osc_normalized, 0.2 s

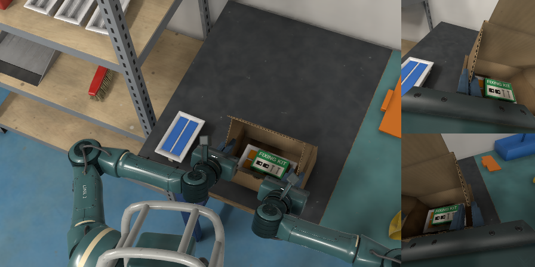R 484 -78 123, 86 0 -50, 0 -100 -1, 16. L 506 114 118, 89 1 -46, 1 -100 0, 2. Base. Camera -195 -314 1599, 41 30 -86, 44 -89 -10

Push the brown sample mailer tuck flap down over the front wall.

[-0.126, -0.031, 0.073, -0.006, 0.072, 0.091, 0.71, 0.000, 0.000, 0.000, 0.000, 0.000, 0.000, 1.00, 0.000, 0.000, 0.000]
